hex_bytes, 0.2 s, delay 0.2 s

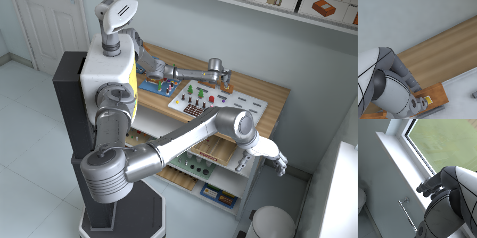R 274 769 604, 0 100 0, 100 0 3, 104, tips 9 -10 133, 25 112 135, 7 113 135, -11 113 131. L 349 1198 1582, 21 98 -5, -46 5 -89, 0, tips 17 -39 134, 18 -58 136, 7 -47 79, -11 -44 70. Base. Camera 1265, 3 69 72, 100 -4 0

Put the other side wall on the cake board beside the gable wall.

80080080080080080000080080080080080080080080080080080080083B7EC6D97F07FE7F9FF98057F38048028147FA7FD7FF7E28007FF7E2800800800
